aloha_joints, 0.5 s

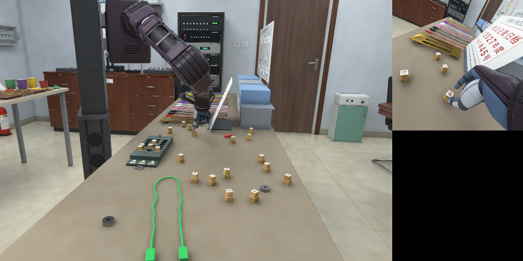R joints 33 60 -81 121 49 -31 19, 300 -93 44, -22 19 -96, 65 76 0, 11, tips 13 22 104, 13 56 105, 5 36 63, -8 34 56, -18 33 50. Torso joints 752. Base. Camera -68 -1168 359, 31 91 -28, 95 -32 1
[0.575, 1.056, -1.408, 2.107, 0.859, -0.535, 0.335, 0.14, 0.013, 0.022, 0.104, 0.013, 0.056, 0.105, 0.005, 0.036, 0.063, -0.008, 0.034, 0.056, -0.018, 0.033, 0.050, 0.752, 0.000, 0.000, 0.000]

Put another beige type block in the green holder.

[0.533, 1.020, -1.412, 2.055, 0.814, -0.504, 0.336, 0.14, 0.013, 0.022, 0.104, 0.013, 0.056, 0.105, 0.005, 0.036, 0.063, -0.008, 0.034, 0.056, -0.018, 0.033, 0.049, 0.752, 0.000, 0.000, 0.000]
